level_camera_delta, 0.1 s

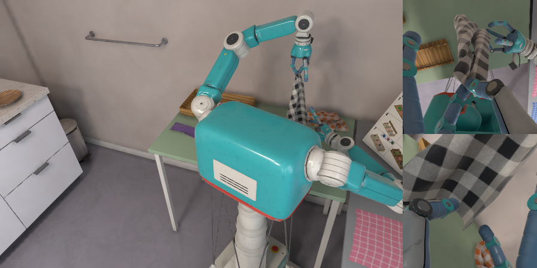R 423 919 1170, -55 0 84, 84 0 55, 38, tips 0 -26 123, 95 0 110, 0 25 123, -96 0 108. L 364 651 1197, 0 100 -1, 99 0 13, 0, tips 0 1 122, 75 0 122, 0 -7 123, -75 0 122. Base. Camera 1095, -6 62 78, 100 9 0

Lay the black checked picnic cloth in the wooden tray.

R499500500500500500492t500504500i501500499m500495500r500500500 L500500500500500500501t500470472i500500500m500540455r500500500 B500500500
